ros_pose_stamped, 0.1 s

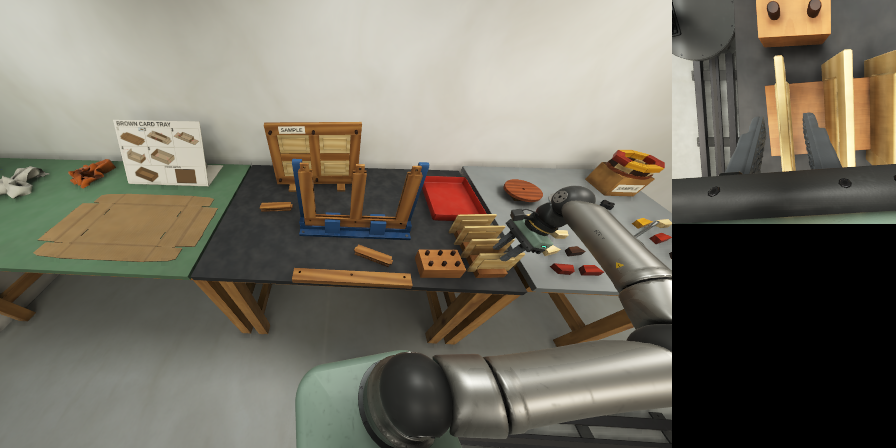R 347 -455 119, 4 27 -96, 99 -13 0, 34. Base. Head -9 47. Camera 11 137 705, 67 -11 -73, -16 -99 0
pose: {position: {x: 0.3467, y: -0.4547, z: 0.1185}, orientation: {x: -0.745, y: -0.652, z: -0.106, w: 0.092}}
gripper: {position: 0.0337}
base: {forward: 0.0000, left: 0.0000, turn_left: 0.000}
head: {pan: -0.159, tilt: 0.819}

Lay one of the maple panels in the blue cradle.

pose: {position: {x: 0.3467, y: -0.4548, z: 0.1036}, orientation: {x: -0.745, y: -0.652, z: -0.106, w: 0.091}}
base: {forward: 0.0000, left: -0.0001, turn_left: 0.000}
